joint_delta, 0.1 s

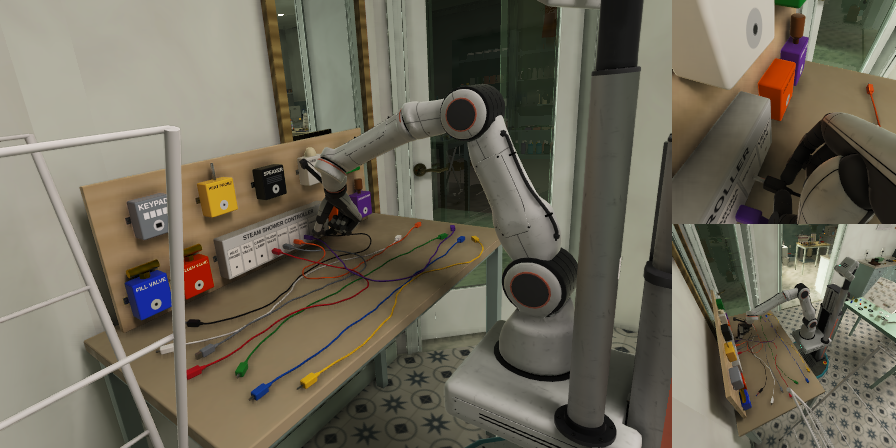R joints 2 17 96 -46 56 102, 730 -86 51, 44 24 -86, 1 -97 -26, 1, tips 24 51 154, 26 82 157, 9 64 89, -14 61 79, -31 60 72. Torso joints 326. Base. Camera -161 821 485, 65 -70 -30, -75 -65 -10

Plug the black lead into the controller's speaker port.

R500512483501504496499t502510496i502489495m500500500r500500500l501500500 B500500500
